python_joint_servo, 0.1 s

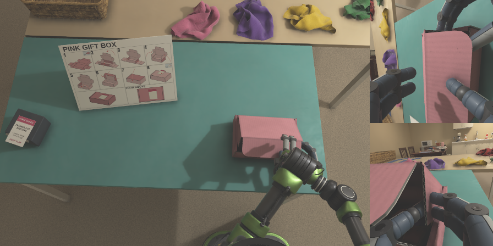R joints -2 -12 72 106 -54 -28, 518 -91 106, 96 23 -14, 23 -97 0, 0, tips 0 -10 144, 12 5 145, -12 5 146. L joints -36 -3 108 -3 -98 24, 485 -12 184, 72 -14 -68, -67 13 -73, 41, tips 0 29 145, 12 -29 146, -12 -29 147. Torso joints 774. Base. Camera 132 321 1309, 36 2 -93, 3 -100 0
right.servo_j([-0.042, -0.202, 1.249, 1.844, -0.940, -0.488])
right.gripper.move(0.000)
right.move_thumb(0.000, -0.010, 0.144)
right.move_index(0.012, 0.005, 0.145)
right.move_middle(-0.012, 0.005, 0.146)
left.servo_j([-0.626, -0.055, 1.879, -0.055, -1.711, 0.423])
left.gripper.move(0.041)
left.move_thumb(0.000, 0.029, 0.145)
left.move_index(0.012, -0.029, 0.146)
left.move_middle(-0.012, -0.029, 0.147)
torso.move(0.774)
base.move(0.000, 0.000, 0.000)

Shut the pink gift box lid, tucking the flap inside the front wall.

right.servo_j([-0.039, -0.200, 1.247, 1.836, -0.943, -0.479])
right.move_thumb(0.000, 0.009, 0.134)
right.move_index(0.012, -0.006, 0.140)
right.move_middle(-0.012, -0.009, 0.138)
left.servo_j([-0.622, -0.053, 1.859, -0.054, -1.696, 0.413])
